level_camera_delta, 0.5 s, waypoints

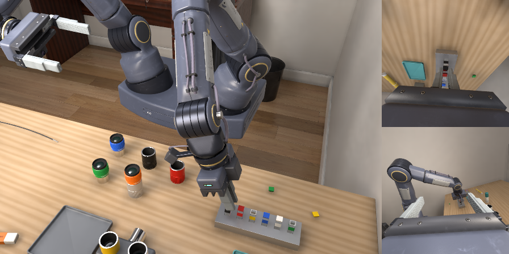R -245 308 636, 95 7 -29, -30 23 -93, 110. L 88 596 473, 34 93 -12, 33 0 95, 12. Camera 662, 0 63 78, 100 0 0

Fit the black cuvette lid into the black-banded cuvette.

R500500500 L500501500500500500515
